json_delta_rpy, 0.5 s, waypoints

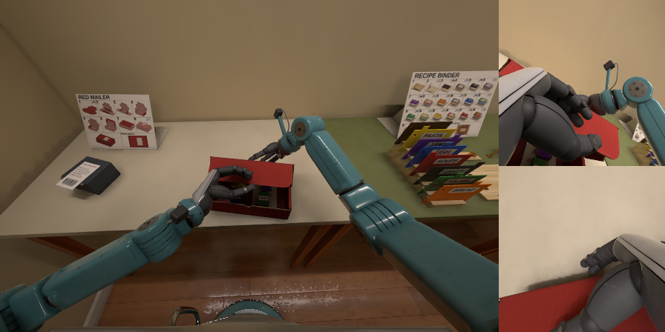R 578 -30 106, -13 85 -52, 53 -38 -76, 91, tips 15 -4 124, 21 102 126, 4 102 126. L 402 2 218, 19 -97 -12, -98 -18 -3, 22, tips 15 -28 124, 21 -65 125, 4 -65 125. Base. Head 0 48. Camera 139 0 565, 67 0 -74, 0 -100 0

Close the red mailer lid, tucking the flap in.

{"right": {"position": {"x": -6.0, "y": 0.0, "z": -2.0}, "rotation": {"roll": -0.4, "pitch": -2.8, "yaw": -0.1}, "grip": 0.94, "thumb": {"thumb_x": -0.7, "thumb_y": 0.8, "thumb_z": 0.1}, "index": {"index_x": 0.0, "index_y": 1.0, "index_z": 0.0}, "middle": {"middle_x": 0.0, "middle_y": 0.2, "middle_z": 0.0}}, "left": {"position": {"x": 10.0, "y": -10.0, "z": -35.0}, "rotation": {"roll": 0.2, "pitch": 0.1, "yaw": -0.2}, "thumb": {"thumb_x": 0.2, "thumb_y": 0.4, "thumb_z": 0.2}, "index": {"index_x": 0.0, "index_y": -0.2, "index_z": 0.1}, "middle": {"middle_x": 0.0, "middle_y": 0.3, "middle_z": 0.3}}, "head": {"pan": -0.1, "tilt": 0.1}}
